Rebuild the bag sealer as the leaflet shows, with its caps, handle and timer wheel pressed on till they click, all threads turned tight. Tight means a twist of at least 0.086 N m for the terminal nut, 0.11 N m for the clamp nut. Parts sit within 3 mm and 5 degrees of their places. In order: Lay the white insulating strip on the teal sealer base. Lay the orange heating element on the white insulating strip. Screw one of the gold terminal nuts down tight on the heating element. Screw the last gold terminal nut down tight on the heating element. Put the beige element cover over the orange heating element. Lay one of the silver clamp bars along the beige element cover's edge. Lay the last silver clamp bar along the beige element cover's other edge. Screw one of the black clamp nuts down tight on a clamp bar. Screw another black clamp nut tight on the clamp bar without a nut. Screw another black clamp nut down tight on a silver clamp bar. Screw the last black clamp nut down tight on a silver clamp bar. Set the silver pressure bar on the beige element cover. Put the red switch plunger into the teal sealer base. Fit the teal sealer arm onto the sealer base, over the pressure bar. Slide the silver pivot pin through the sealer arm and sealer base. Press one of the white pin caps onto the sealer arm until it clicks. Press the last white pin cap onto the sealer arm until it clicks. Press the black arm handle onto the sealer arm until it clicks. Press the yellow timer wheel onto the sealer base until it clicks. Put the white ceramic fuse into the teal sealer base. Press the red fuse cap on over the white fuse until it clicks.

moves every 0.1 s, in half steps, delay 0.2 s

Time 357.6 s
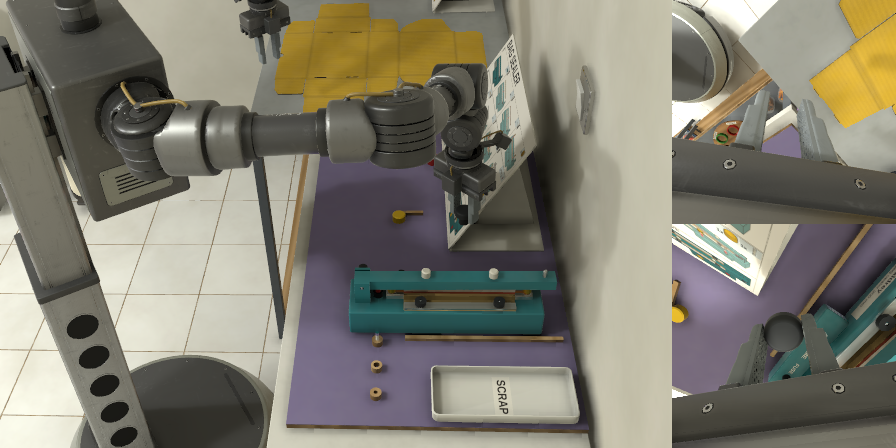C540 R549754552505600505564501423034e514666500 L445746697500600500582500558028e395641708

R584470401499560498500
R581472404499558498500
R574476412497552500500
R556482436497538500500
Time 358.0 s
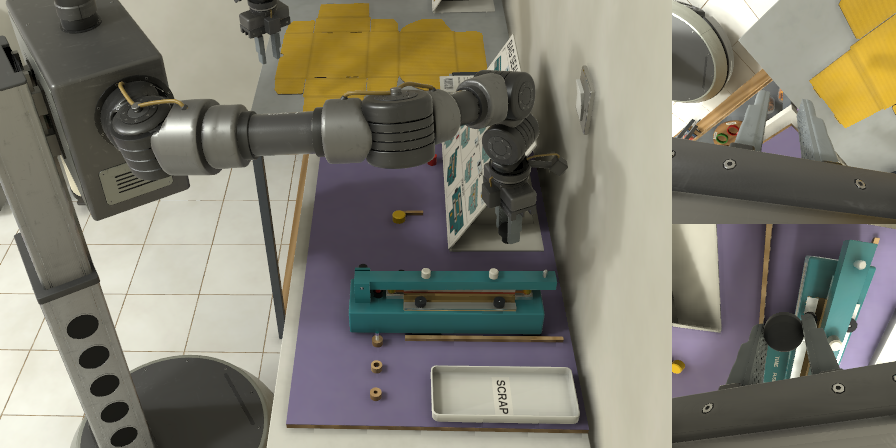C540 R567748532506600503526501403034e514663497 L445746697500600500582500558028e395641708

R535488461499524498500
R517494483499512498500
hold
hold
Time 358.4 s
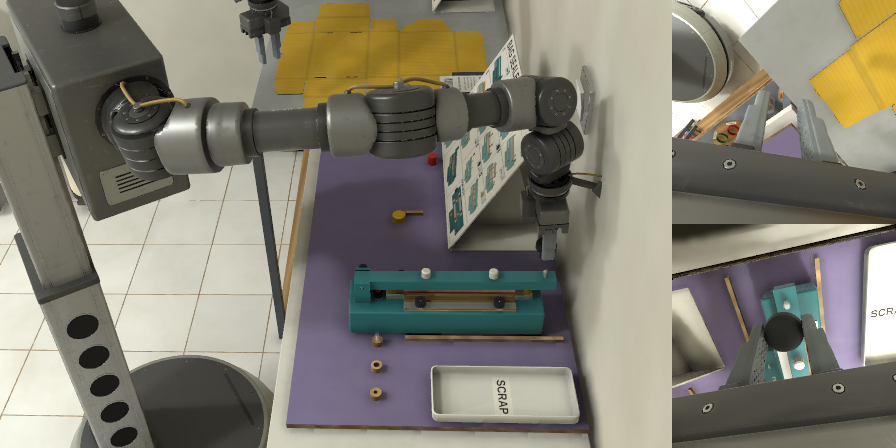C540 R579744518507600500497500400034e515665504 L445746697500600500582500558028e395641708

hold
hold
R501514502
R500528503
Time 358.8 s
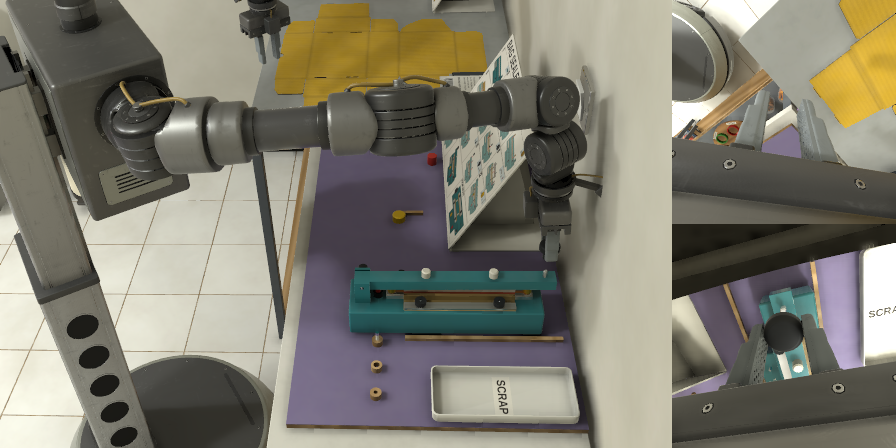C540 R579744517507600500495500400034e515665506 L445746697500600500582500558028e395641708

R500538503501500502500
R498536501
R498528501
R498518501
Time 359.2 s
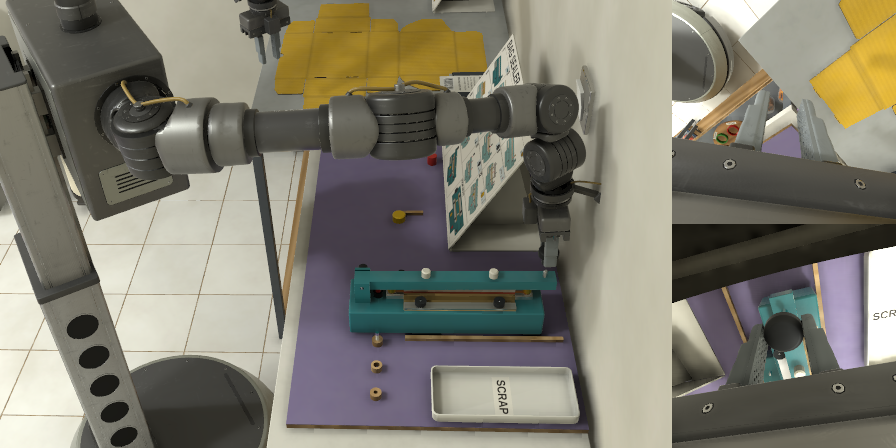C540 R579749517506600500495500400034e515669507 L445746697500600500582500558028e395641708

R500514500500500500500
R500516500
R500518500
R500516500
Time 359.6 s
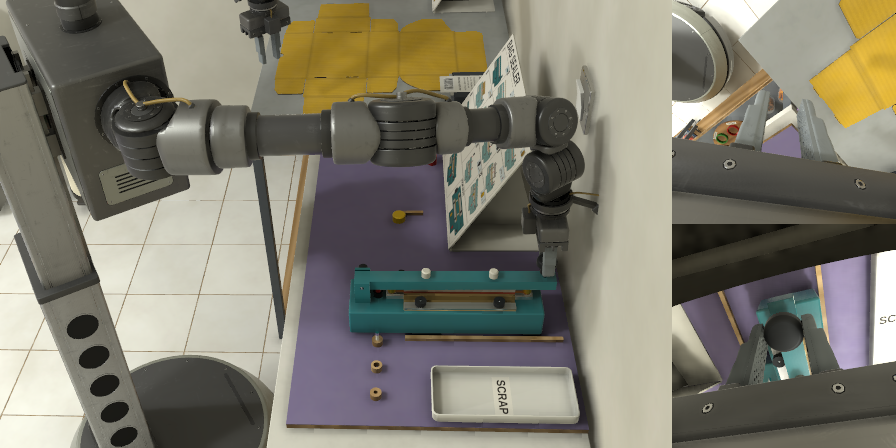C540 R579753517506600500495501400034e515672507 L445746697500600500582500558028e395641708

R500514500
R500518500
R500520500
R500522500
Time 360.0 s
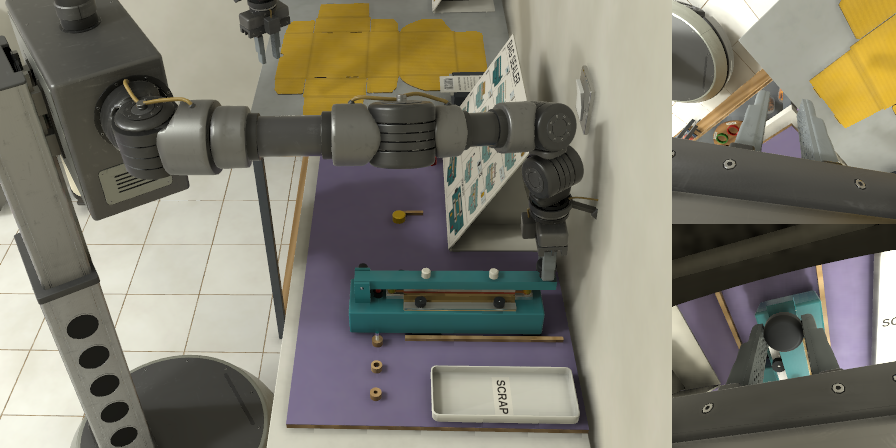C540 R579756517506600500495500400034e515674508 L445746697500600500582500558028e395641708

R500522500
hold
hold
R500518500
R500514500
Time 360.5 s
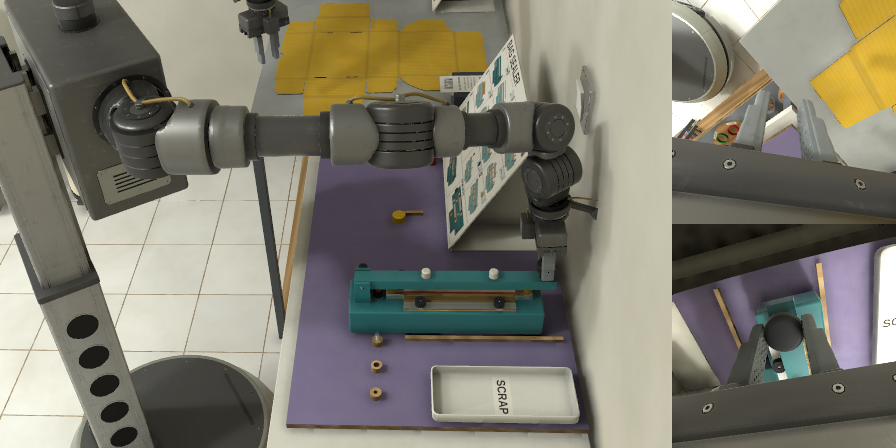C540 R579756517507600500495500400034e515674508 L444746697500600500582500558028e395641708

R500506500
R500500500
R500496500
R500492500
hold
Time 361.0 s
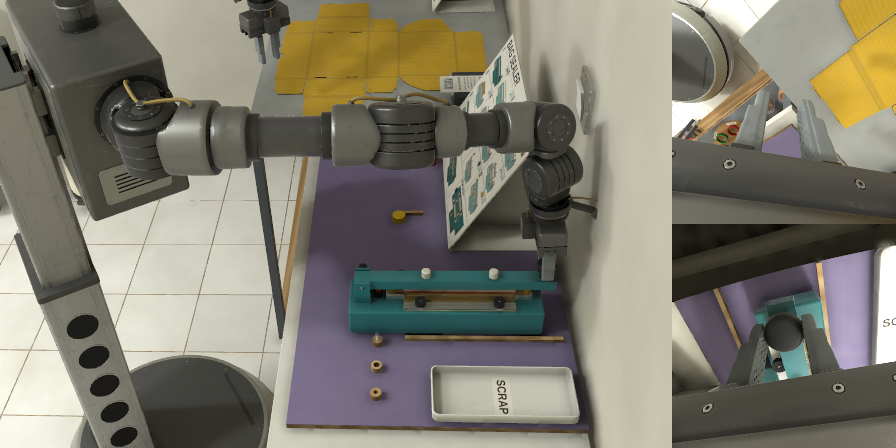C540 R579756518506600500495500400034e515674508 L445746697500600500582500558028e395641708

hold
hold
hold
R499500498
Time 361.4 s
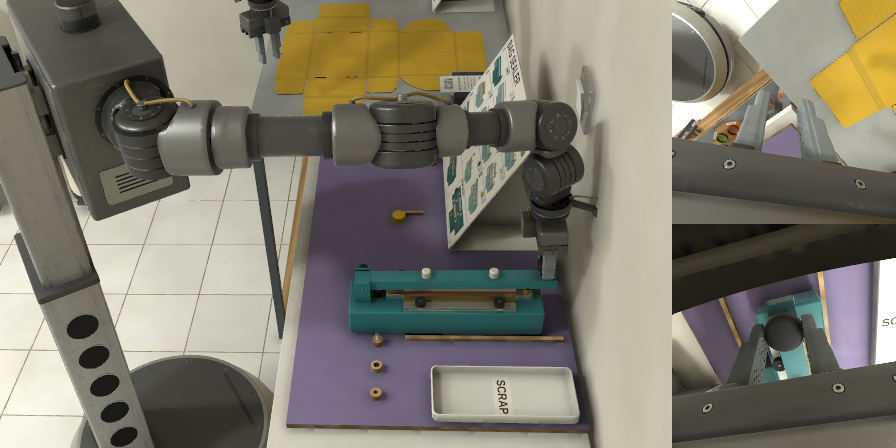C540 R579755518506600500495500400034e515673508 L445746697500600500582500558028e395641708

R499502498
R499504498
R499504498
R500502497
R500502497500500500510
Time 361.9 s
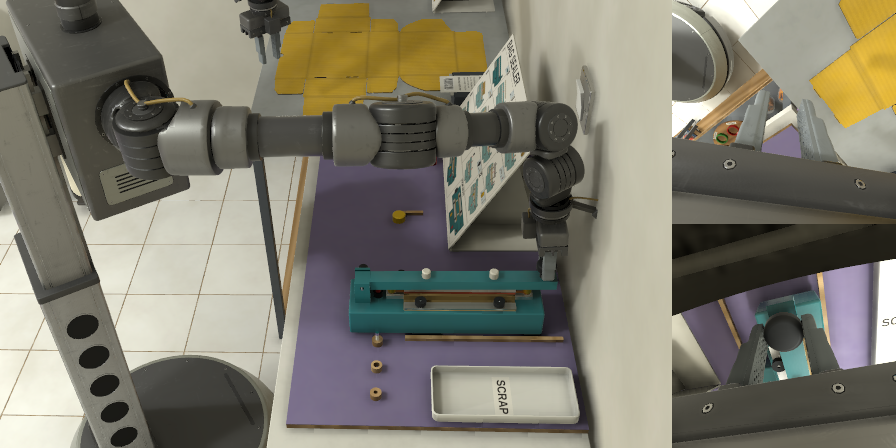C540 R579756517506600500495500400034e516674508 L445746697500600500582500558028e395641708

hold
hold
hold
R498496501
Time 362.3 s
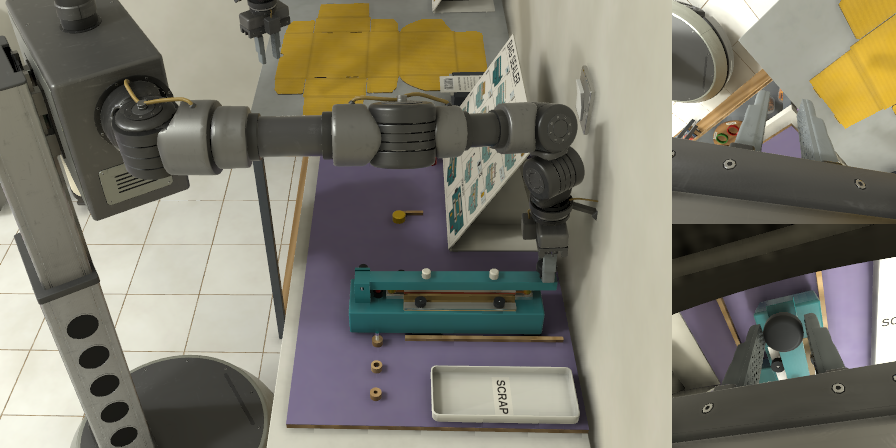C540 R579756517506600500494500400044e516674508 L445746697500600500582500558028e395641708

R498482501e501482492
R498466501500498500500
R492446509500494500500
R478440524500488500496
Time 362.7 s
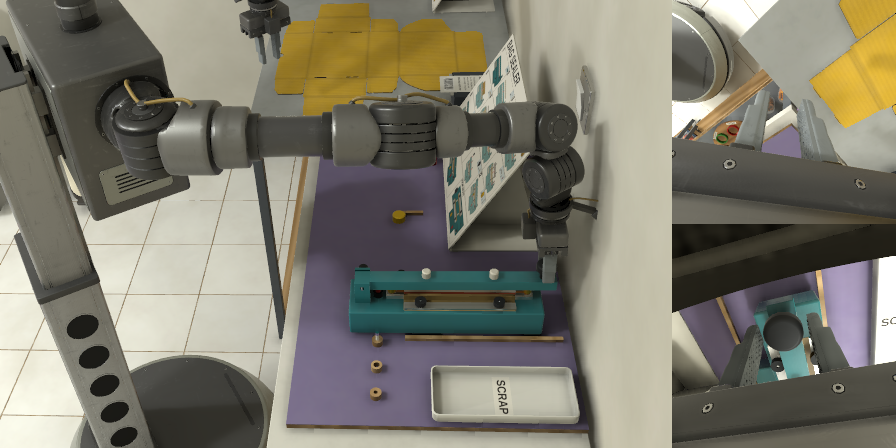C540 R579755517506600500495500400044e515673508 L445746697500600500582500558028e395641708

R455468555498474501500
R433510579500460503500
R421536595500452503500e497502479
R419542596500452503500e500506497
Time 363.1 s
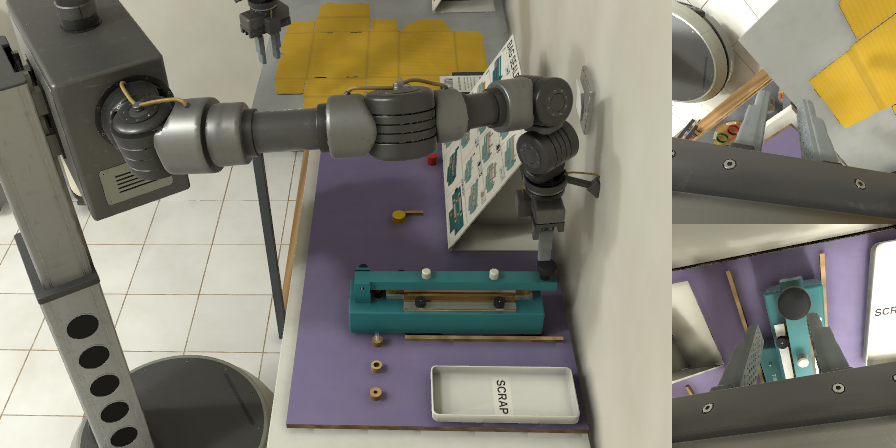C540 R575745522506600500504500400040e515665502 L445746697500600500582500558028e395641708

R418542598500452503500e503510516
R418542598500450503500e505516530
R418542598500450503500e506518540
R419542596500450503500e505518551
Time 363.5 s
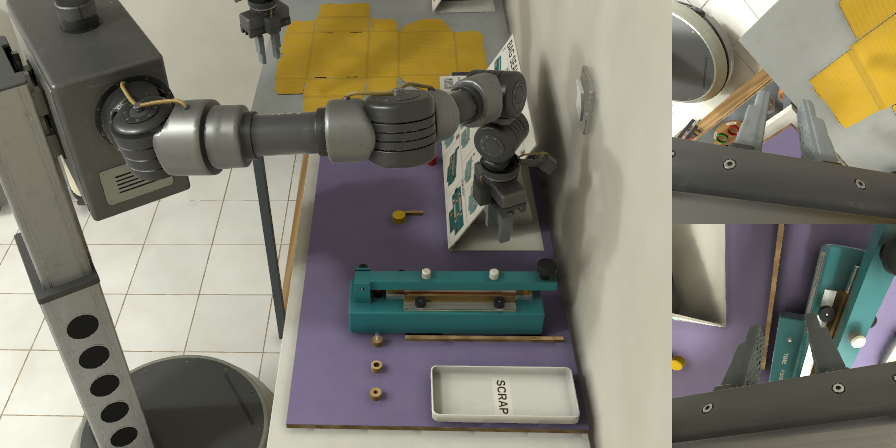C540 R559753542504600501537499407040e514666501 L445746697500600500582500558028e395641708

R421540595500452503500e503520561
R419542596500452503500e502520567
R418542598500452503500e499518578
R422540594498452501500
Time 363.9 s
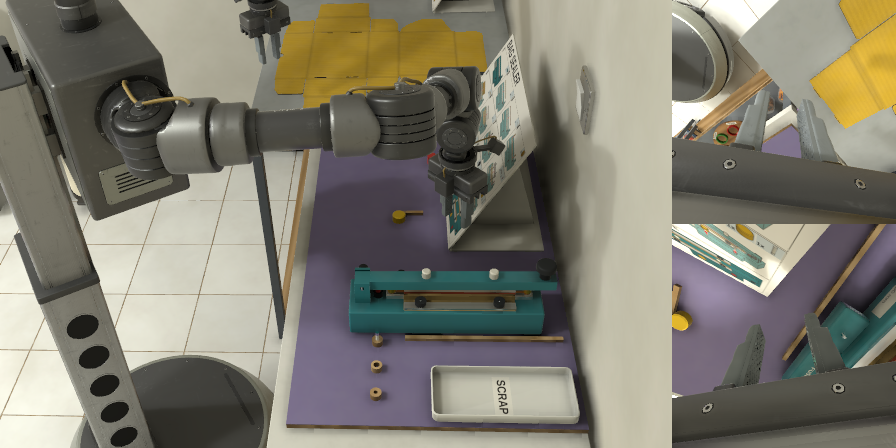C540 R542762562502600501567500426040e515669511 L445746697500600500582500558028e395641708

R423538591498454501500
R430536584498458501500
R447526564498468501500
R466518540500478500500
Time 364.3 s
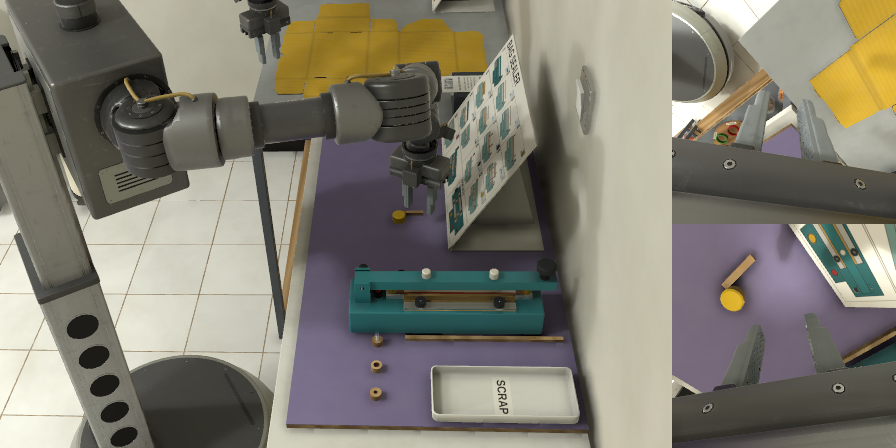C540 R526770581501600501588500453040e514674528 L445746697500600500582500558028e395641708

R483508517
hold
hold
hold
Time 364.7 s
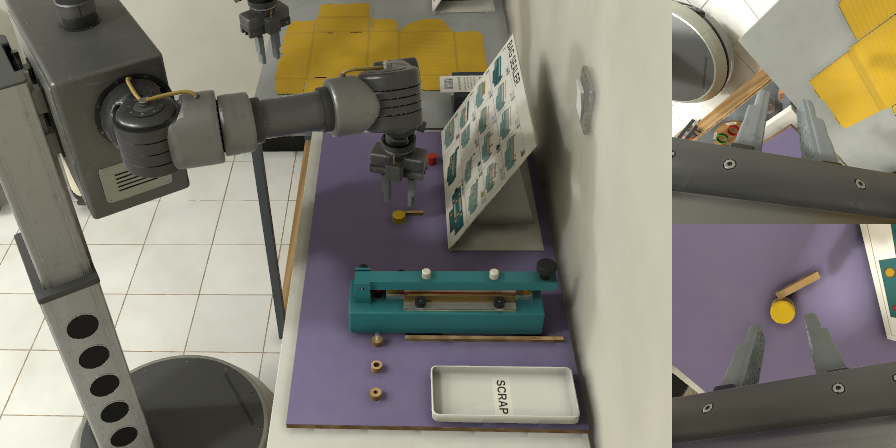C540 R518774591500600500595500469040e512677537 L445747697500600500582500558028e395641708

hold
R500516500
R500532500
R500546500
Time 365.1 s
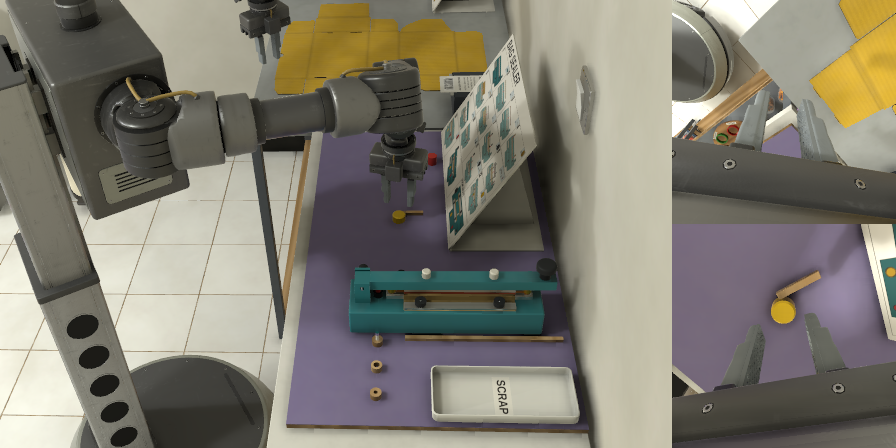C540 R518774591500600500595500469040e512677537 L445746697500600500582500558028e395641708

R501546502
R500536500
R499524498e498510507
R500510500500498500500
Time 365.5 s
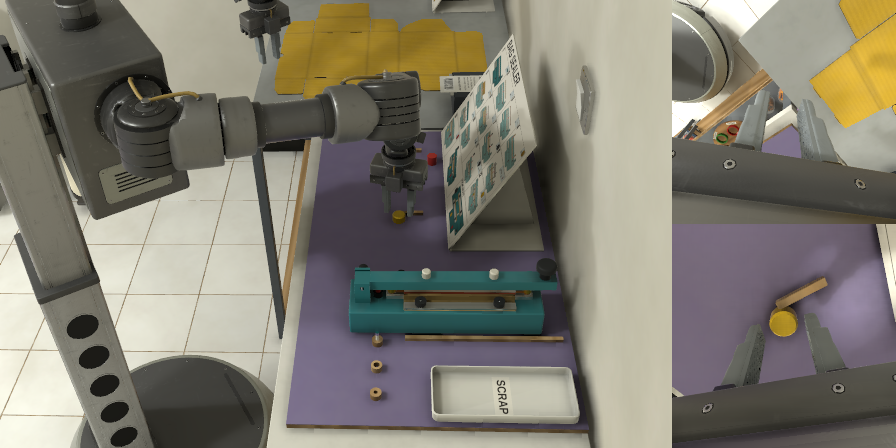C540 R518782591500600500595500469040e511682539 L445746697500600500582500558028e395641708

hold
R500498500500500500500
hold
R500500500500500500460
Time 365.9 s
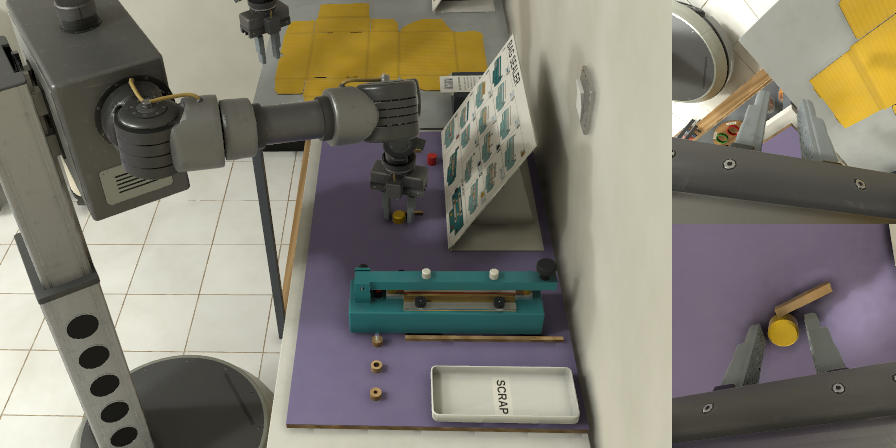C540 R518785591500600500595500469040e511684540 L445746697500600500582500558028e395641708

hold
hold
hold
hold
hold
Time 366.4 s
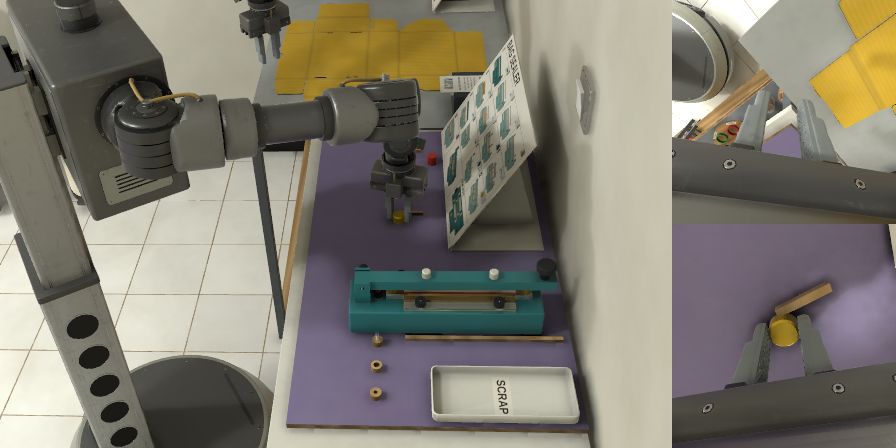C540 R518785591500600500595500469027e511684540 L445746697500600500582500558028e395641708

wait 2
R500484500
R502466496
R507446483
R517436464
R533448432
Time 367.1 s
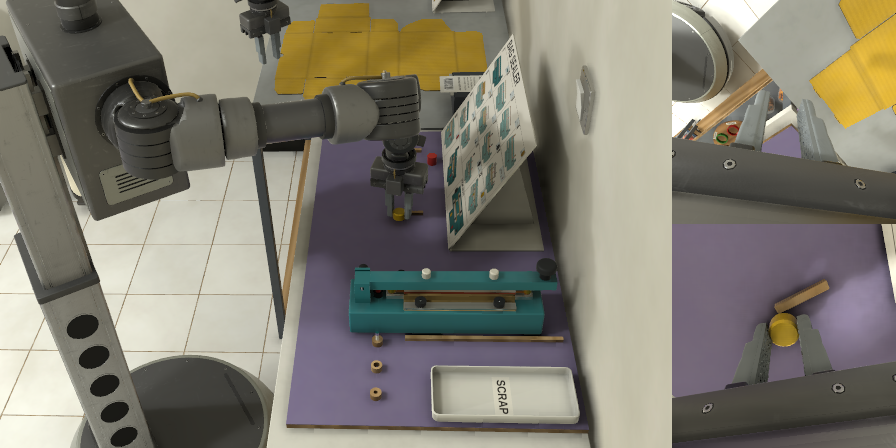C540 R518782591500600500595500469027e512682539 L445746697500600500582500558028e395641708

R550468402
R558480384e513476396
R558482384e507472401
R557482385
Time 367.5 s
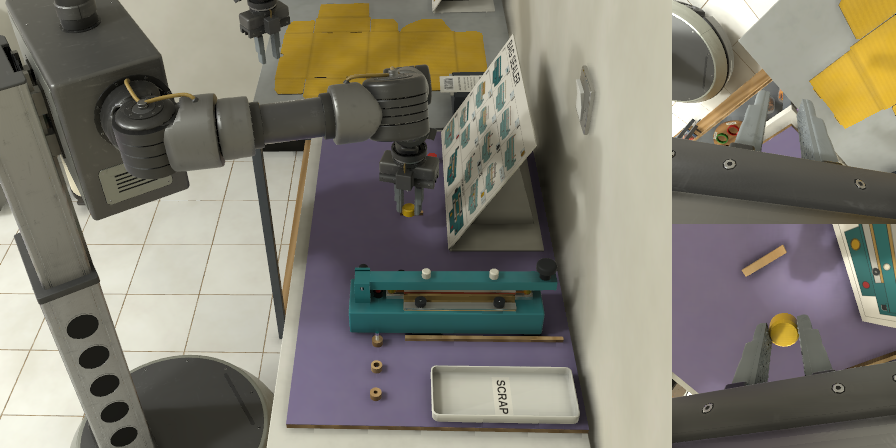C540 R524772578500600500595500469027e515674525 L445747697500600500582500558028e395641708

R555480386
R553482390
R550484399
R538490425
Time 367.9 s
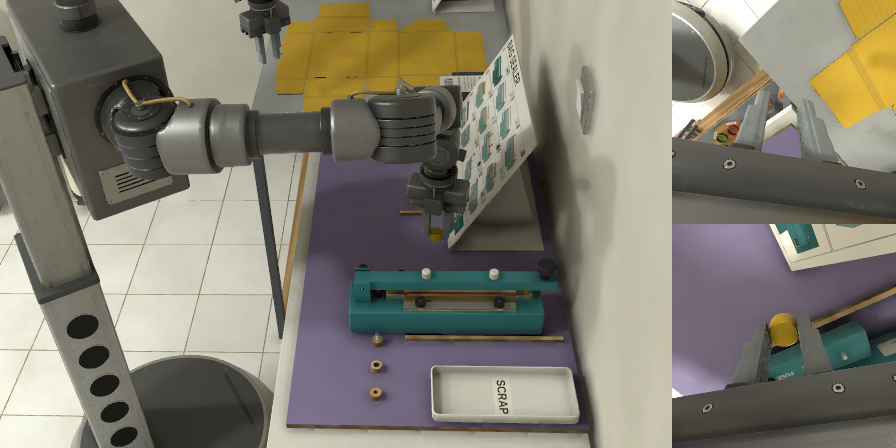C540 R536768555500600500595500469027e515670505 L445746697500600500582500558028e395641708

R525492452e495488476
R511494480
hold
R500500500
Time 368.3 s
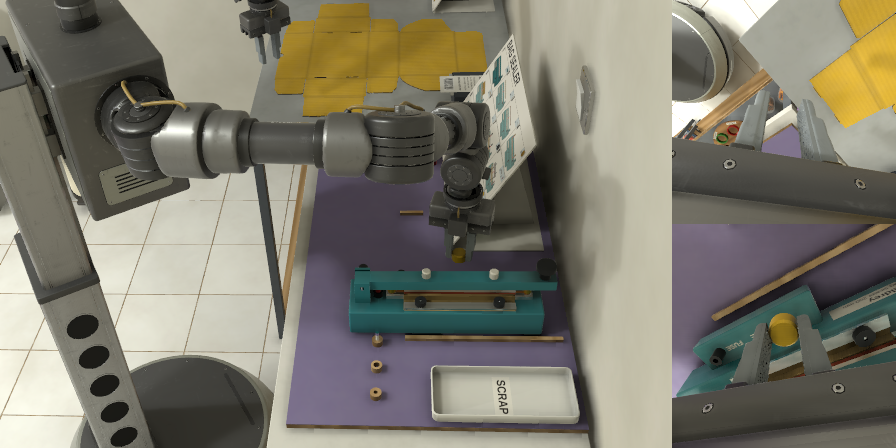C540 R544766538500600500595501469027e514668494 L445746697500600500582500558028e395641708

hold
hold
R498514494
R495526491
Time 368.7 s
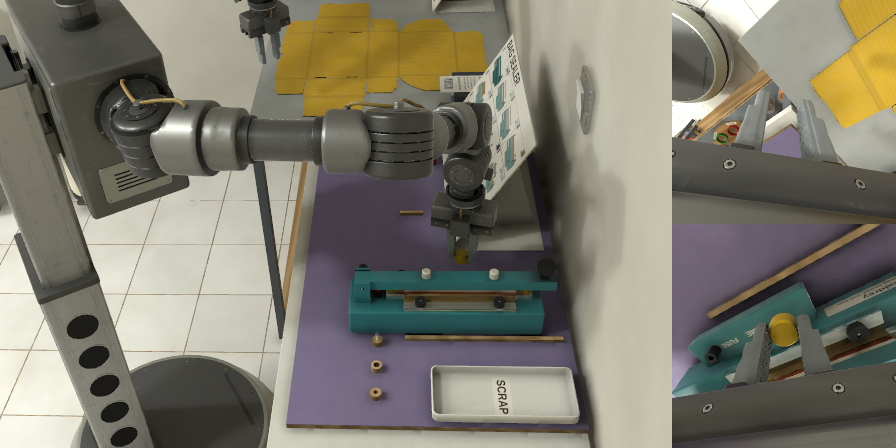C540 R545766538500600500595500469027e513667493 L445746697500600500582500558028e395641708

R495532488502500499500
R498530491
R498524494
R499516498
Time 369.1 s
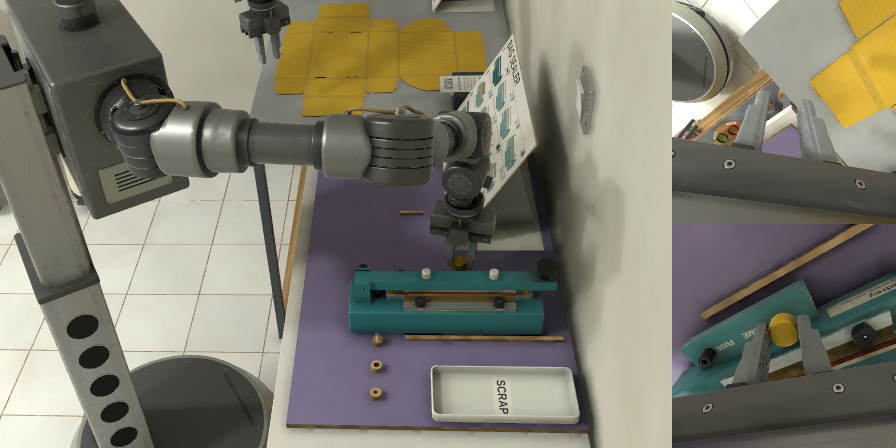C540 R544770536500600500595500469027e513670492 L445746697500600500582500558028e395641708

R500512500
R498514501
R500516500
R500516500
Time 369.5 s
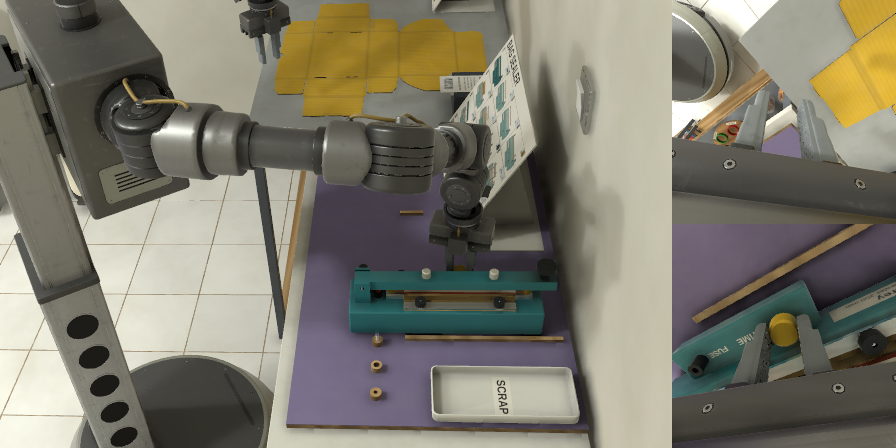C540 R544774535500600501595500469027e513672492 L445746697500600500582500558028e395641708

R500514500
R500516500
R500518500
R500520500
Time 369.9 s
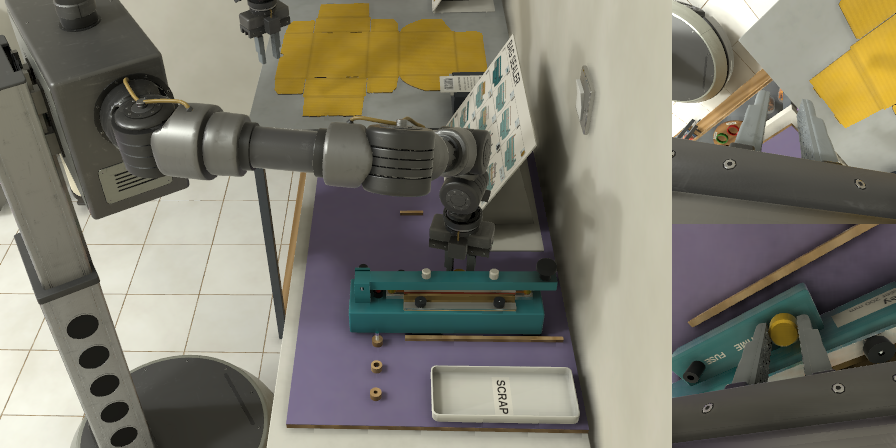C540 R544776535501600501595500469027e513674493 L445746697500600500582500558028e395641708

hold
hold
hold
R500514500
R500508500
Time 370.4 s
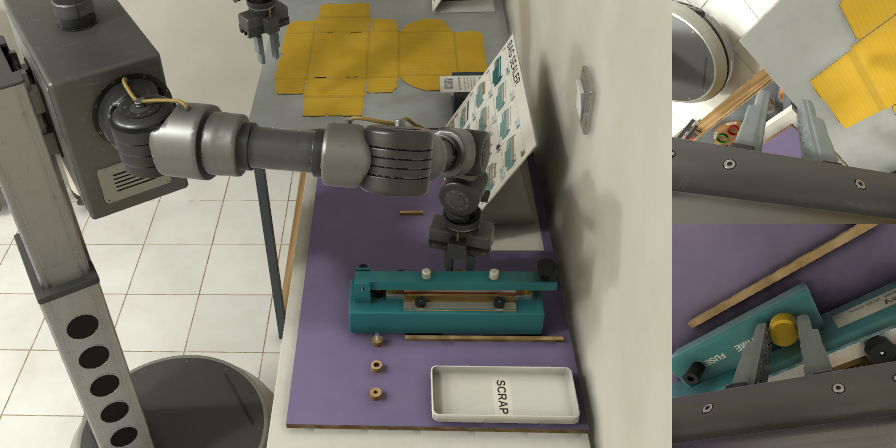C540 R544776535501600501595500469027e513675493 L444746697500600500582500558028e395641708

R500502500
R500496500
hold
hold
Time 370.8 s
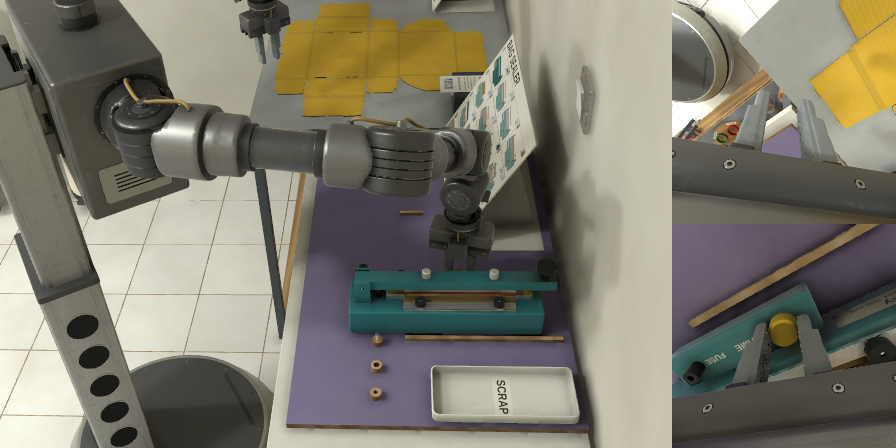C540 R544776535500600501595500469027e513674493 L445746697500600500582500558028e395641708

hold
R500496500500500500510
hold
hold
R500496500
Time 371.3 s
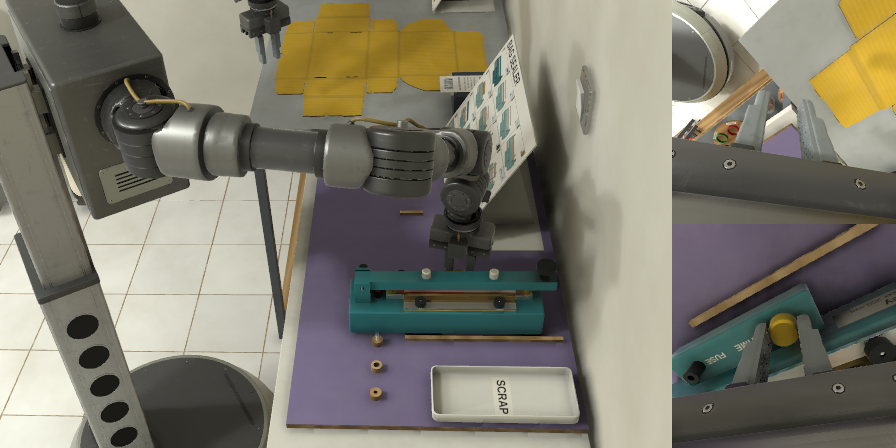C540 R544776535500600501595501469027e513674493 L445746697500600500582500558028e395641708

hold
hold
R500492500
R500476500
R497452497500484500482
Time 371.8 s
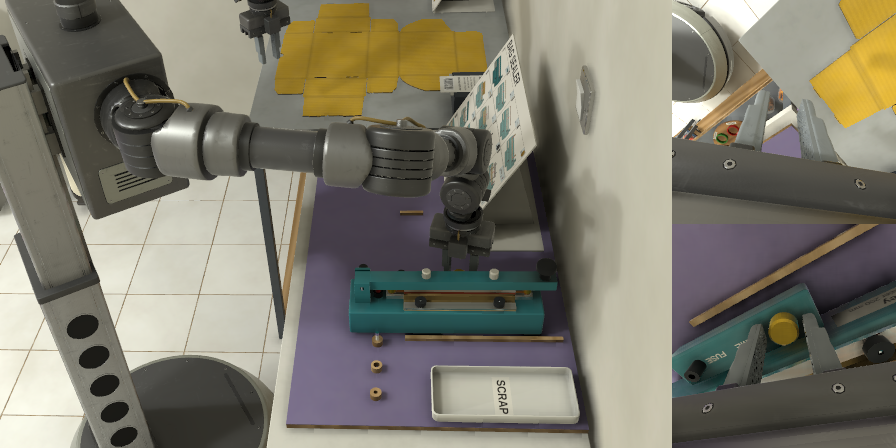C540 R544776535500600501595500469037e513674492 L445746697500600500582500558028e395641708

R493428495500458500500e493446480
R488414492500430500500e490436479
R485412489500410500500e486430478
R477422483500398500500
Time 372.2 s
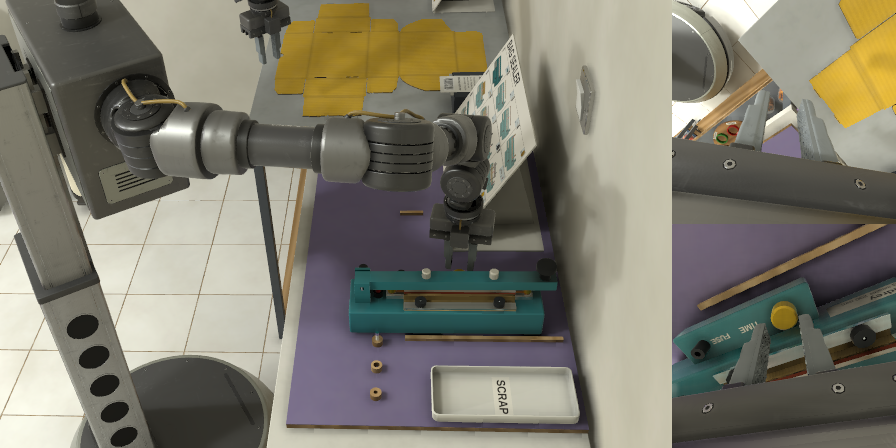C540 R543767535500600501598500482023e513668490 L445746697500600500582500558028e395641708

R466442473500396500500
R456460464498394501500e480482449
R445478455498396501500
R436490450500394500500
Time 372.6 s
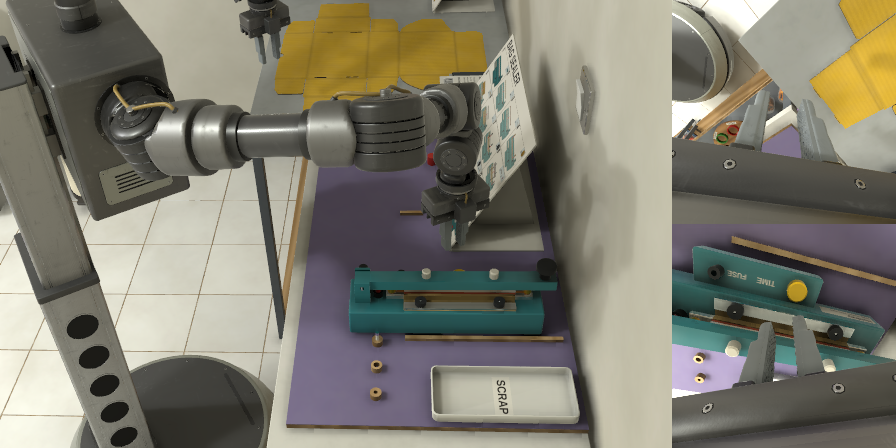C540 R539751532500600501587499549019e509656484 L445746697500600500582500558028e395641708

R430498447500396500500
R428500444500394500500
R429502445500394500500e463502436
R433508447500394500500
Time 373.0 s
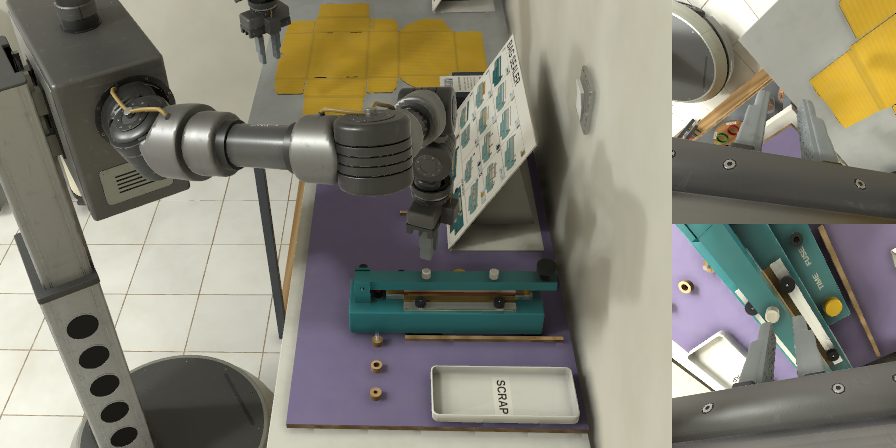C540 R526748522500600500531500595019e504655470 L445746697500600500582500558028e395641708

R442518455500396500500
R450536461498396501500
R460552469498394501500
R469566476500394500500e490548477
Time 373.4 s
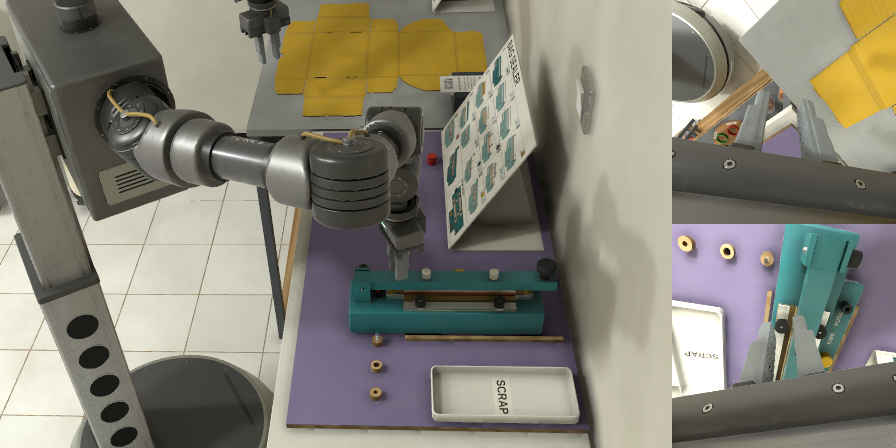C540 R512750511500600500457500590019e496658457 L445746697500600500582500558028e395641708

R476576481500396500500e495556485
R483572486500410500500e497554487
R487552491500434500500e498542494
R493530495500460500500e498522494
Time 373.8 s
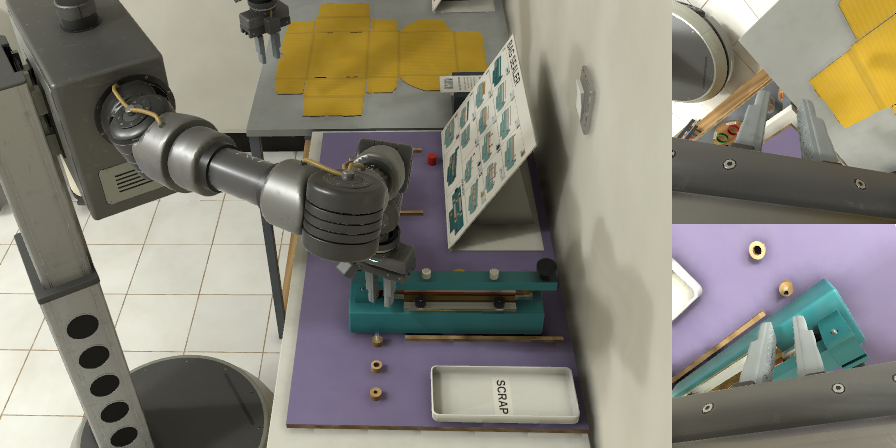C540 R505763506500600500407500537019e494667453 L445746697500600500582500558028e395641708

Re497508497
hold
hold
hold
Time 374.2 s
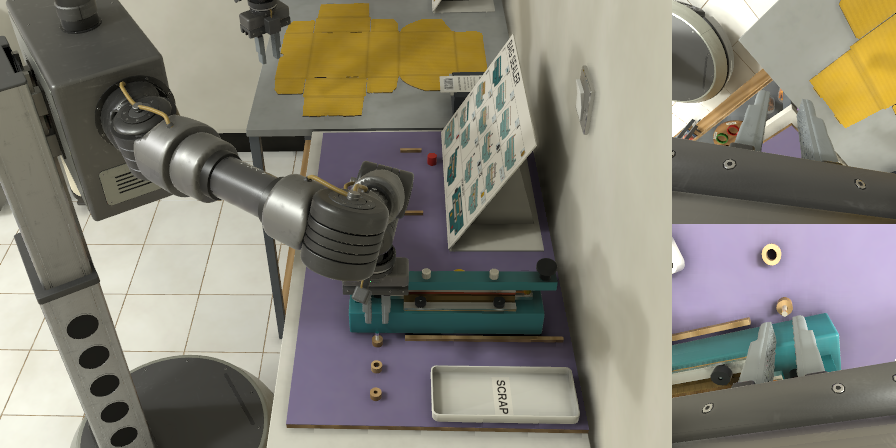C540 R504770504500600499400500505019e494673452 L445746697500600500582500558028e395641708

R498518501
R498534501
R498546501e504528505
R500544500503500500500e500526500
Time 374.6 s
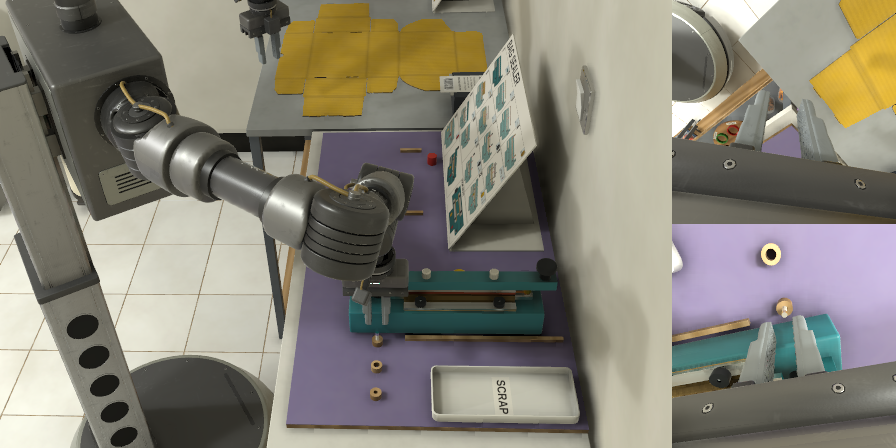C540 R504773504500600499400500506019e494673453 L445746697500600500582500558028e395641708

R500536500e501516502
R500524500e501512502
R498510501
hold
